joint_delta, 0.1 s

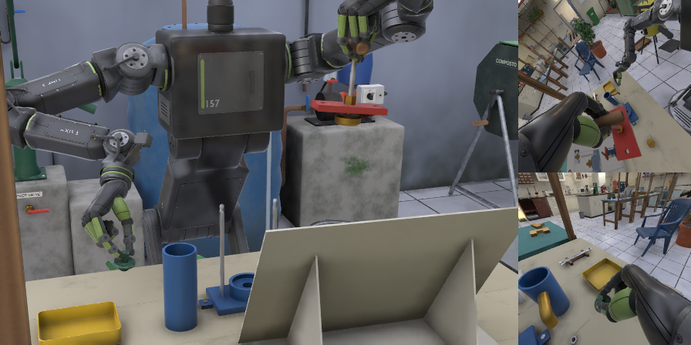R joints 37 75 -60 133 14 -77 143, 452 -330 99, 56 27 -78, 44 -90 0, 2, tips 15 35 124, 16 58 125, 7 45 63, -10 43 56, -22 42 51. L joints 114 21 -77 50 127 -99 -48, 518 92 446, -1 0 -100, 4 100 0, 0, tips 15 -41 123, 24 -53 124, 5 -50 123, -10 -43 56, -22 -42 51. Torso joints 405. Base. Camera 1591 -519 612, -89 35 -30, 36 93 1

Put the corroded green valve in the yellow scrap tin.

R521491521414542531461499t502513496i502487495m500500500r500499500l500500500 L502499501496501498500500t509470484i494524487m500503499r500501500l501501501 B500500500
